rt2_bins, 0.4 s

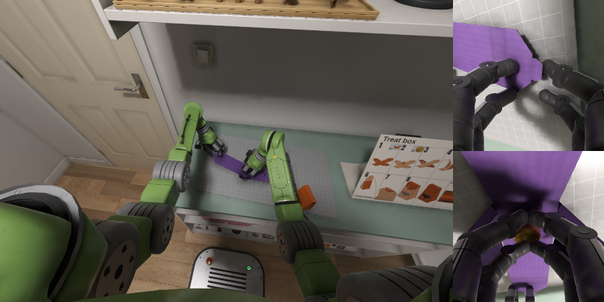R 517 -35 834, 9 25 -96, -95 32 0, 0, tips 19 -7 146, 18 6 147, -18 7 147, -18 -5 147. L 593 134 828, -13 -39 -91, 28 87 -41, 24, tips 19 20 147, 18 -20 147, -18 -20 147, -18 20 147. Base. Camera 106 12 1532, 58 9 -81, 15 -99 0

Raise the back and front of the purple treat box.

0 128 128 128 128 128 128 255 128 128 128 128 128 128 128 128 128 128 127 128 127 127 123 180 111 126 206 128 128 128 128 128 128 128 128 128 128 128 128 128 128 128
